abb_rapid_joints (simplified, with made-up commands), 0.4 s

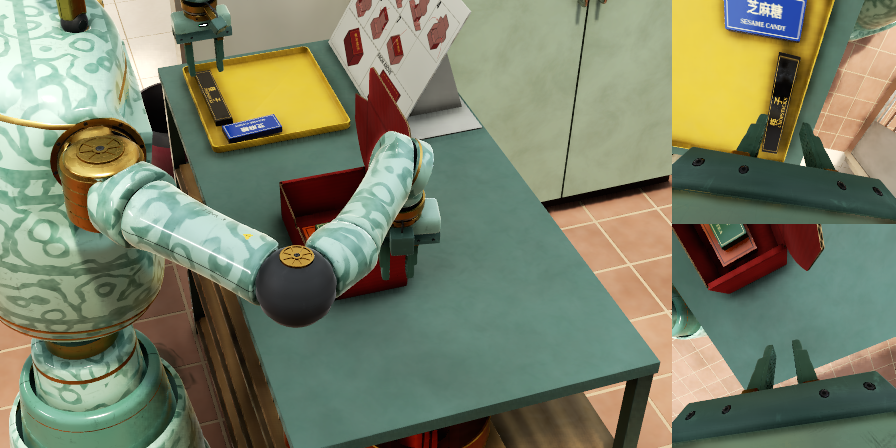R joints 97 60 -92 112 119 -96 3, 466 -264 166, 4 12 -99, 98 -21 1, 24. L joints 65 97 -78 110 109 -80 -53, 336 520 90, 0 0 -100, -100 -1 0, 46. Torso joints 298. Base. Camera 41 -1409 1228, 22 75 -63, 96 -29 -2
T_ROB_R: MoveAbsJ [96.7,59.9,-91.9,111.8,119.1,-95.9,2.9], v10, fine, tool0;
T_ROB_R: g_MoveTo 24.4;
T_ROB_L: MoveAbsJ [64.9,97.2,-78.2,109.6,109.3,-80.3,-53.3], v10, fine, tool0;
T_ROB_L: g_MoveTo 45.9;
Set_torso [298.4];
Set_base [0.0,0.0,0.0];

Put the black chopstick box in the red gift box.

T_ROB_R: MoveAbsJ [96.7,59.8,-91.9,111.7,119.1,-96.0,2.9], v10, fine, tool0;
T_ROB_L: MoveAbsJ [63.7,95.1,-79.5,106.5,107.7,-77.4,-55.3], v40, fine, tool0;
